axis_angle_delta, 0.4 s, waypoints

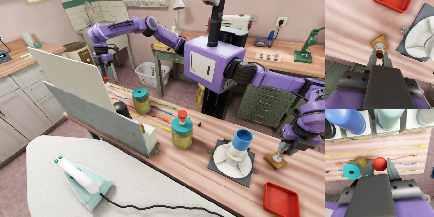R 659 -208 1098, 20 10 -97, 46 -89 0, 40. L 259 582 946, 0 0 -100, 55 -83 0, 20. Camera 798 569 1508, -38 -62 -69, -81 59 -8

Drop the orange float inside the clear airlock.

right gripper: 3.0
left position: 0.0 0.0 -0.2; gripper: 1.8
